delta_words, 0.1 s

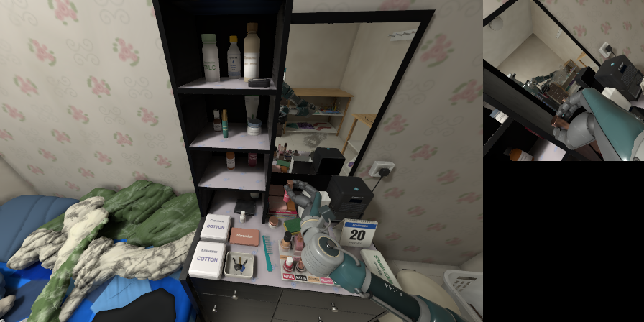R 170 378 406, -51 5 86, 86 0 51, 16, tips 15 29 124, 24 59 125, 6 60 125, -10 43 55, -22 42 50. Base. Head -15 34. Camera 979, 0 56 83, 100 0 0

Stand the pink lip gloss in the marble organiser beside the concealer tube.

R right 42 down 30 near 13 tipnear 1 ccw 1 close 15t501512497i499494498m500494498r500500500l500500500 B500500500
